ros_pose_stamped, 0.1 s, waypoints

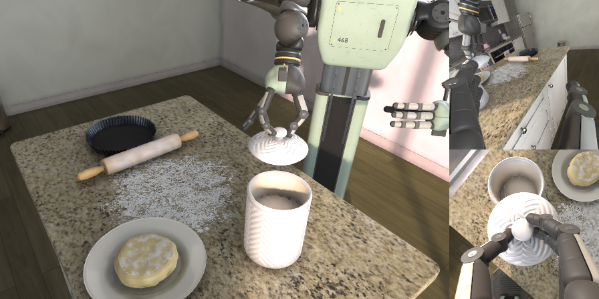R 747 -189 261, 49 4 -87, 8 -100 0, 25, tips 0 -24 144, 23 12 146, 0 19 146, -23 84 143. L 527 89 240, -2 -100 -7, -94 4 -35, 126, tips 0 76 145, 23 -74 147, 0 -74 147, -23 -74 147. Camera 1489 -129 686, -81 -21 -55, -26 97 2
right_pose: {position: {x: 0.7469, y: -0.1894, z: 0.2609}, orientation: {x: -0.966, y: -0.039, z: -0.254, w: 0.009}}
right_gripper: {position: 0.0246}
right_thumb: {thumb_x: 0.0000, thumb_y: -0.0236, thumb_z: 0.1444}
right_index: {index_x: 0.0230, index_y: 0.0125, index_z: 0.1463}
right_middle: {middle_x: 0.0000, middle_y: 0.0187, middle_z: 0.1462}
right_ring: {ring_x: -0.0230, ring_y: 0.0840, ring_z: 0.1431}
left_pose: {position: {x: 0.5266, y: 0.0892, z: 0.2402}, orientation: {x: 0.411, y: -0.605, z: 0.555, w: 0.396}}
left_gripper: {position: 0.1261}
left_thumb: {thumb_x: 0.0000, thumb_y: 0.0758, thumb_z: 0.1449}
left_index: {index_x: 0.0230, index_y: -0.0741, index_z: 0.1465}
left_middle: {middle_x: 0.0000, middle_y: -0.0741, middle_z: 0.1465}
left_ring: {ring_x: -0.0230, ring_y: -0.0741, ring_z: 0.1465}

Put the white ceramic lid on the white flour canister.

right_pose: {position: {x: 0.7584, y: -0.1861, z: 0.2618}, orientation: {x: -0.965, y: -0.041, z: -0.258, w: 0.010}}
right_gripper: {position: 0.0105}
right_thumb: {thumb_x: 0.0000, thumb_y: -0.0096, thumb_z: 0.1398}
right_index: {index_x: 0.0230, index_y: 0.0012, index_z: 0.1418}
right_middle: {middle_x: 0.0000, middle_y: 0.0075, middle_z: 0.1423}
right_ring: {ring_x: -0.0230, ring_y: 0.0879, ring_z: 0.1403}
left_pose: {position: {x: 0.5261, y: 0.0892, z: 0.2404}, orientation: {x: 0.411, y: -0.605, z: 0.556, w: 0.395}}
